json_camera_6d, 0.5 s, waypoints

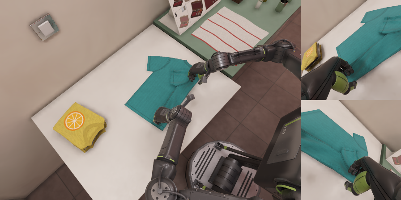R 249 -104 1023, 18 51 84, -77 -46 44, 28, tips 15 25 124, 21 68 125, 4 68 125, -12 69 122, -28 71 109. L 81 99 937, 18 50 85, 78 45 -44, 24, tips 15 -28 124, 21 -66 125, 4 -67 125, -12 -67 122, -28 -69 109. Base. Camera 942, -4 -42 -91
{"right": {"position": [0.249, -0.104, 1.023], "rotation": [-0.614, 0.725, -0.312, -0.769, -0.462, 0.441], "gripper": 0.028, "thumb": [0.015, 0.025, 0.124], "index": [0.021, 0.068, 0.125], "middle": [0.004, 0.068, 0.125], "ring": [-0.012, 0.069, 0.122], "little": [-0.028, 0.071, 0.109]}, "left": {"position": [0.081, 0.099, 0.937], "rotation": [0.598, -0.739, 0.310, 0.780, 0.449, -0.436], "gripper": 0.024, "thumb": [0.015, -0.028, 0.124], "index": [0.021, -0.066, 0.125], "middle": [0.004, -0.067, 0.125], "ring": [-0.012, -0.067, 0.122], "little": [-0.028, -0.069, 0.109]}, "base": [0.000, 0.000, 0.000]}

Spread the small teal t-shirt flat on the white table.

{"right": {"position": [0.235, -0.120, 1.017], "rotation": [-0.782, 0.585, -0.217, -0.609, -0.644, 0.462], "gripper": 0.030, "thumb": [0.015, 0.024, 0.124], "index": [0.021, 0.069, 0.125], "middle": [0.004, 0.069, 0.125], "ring": [-0.013, 0.070, 0.122], "little": [-0.028, 0.072, 0.109]}, "left": {"position": [0.071, 0.091, 0.931], "rotation": [0.598, -0.740, 0.307, 0.787, 0.471, -0.398], "gripper": 0.028, "thumb": [0.015, -0.025, 0.124], "index": [0.021, -0.068, 0.125], "middle": [0.004, -0.069, 0.125], "ring": [-0.012, -0.069, 0.122], "little": [-0.027, -0.071, 0.109]}, "base": [0.000, 0.000, 0.000]}
